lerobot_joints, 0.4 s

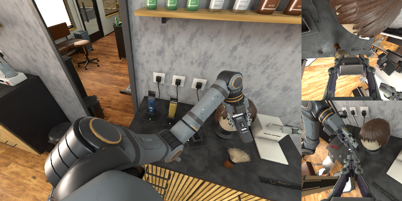R joints 63 -4 49 54 -107 134, 637 0 338, -11 79 -60, 91 -16 -38, 0. L joints 39 1 88 28 -107 67, 623 122 254, 27 -43 -86, 75 -47 48, 43. Torso joints 850. Camera 105 67 710, 42 60 -68, 82 -58 0
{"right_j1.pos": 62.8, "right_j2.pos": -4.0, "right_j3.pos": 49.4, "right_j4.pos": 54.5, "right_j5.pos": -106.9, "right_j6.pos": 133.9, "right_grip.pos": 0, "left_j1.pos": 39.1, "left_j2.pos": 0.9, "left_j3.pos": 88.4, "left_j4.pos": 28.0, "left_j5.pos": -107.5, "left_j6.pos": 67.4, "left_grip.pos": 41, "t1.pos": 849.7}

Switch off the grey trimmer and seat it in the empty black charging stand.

{"right_j1.pos": 73.2, "right_j2.pos": -7.3, "right_j3.pos": 31.7, "right_j4.pos": 47.9, "right_j5.pos": -103.1, "right_j6.pos": 112.4, "right_grip.pos": 0, "left_j1.pos": 33.2, "left_j2.pos": 8.8, "left_j3.pos": 94.2, "left_j4.pos": 30.2, "left_j5.pos": -107.8, "left_j6.pos": 31.2, "left_grip.pos": 32, "t1.pos": 849.7}
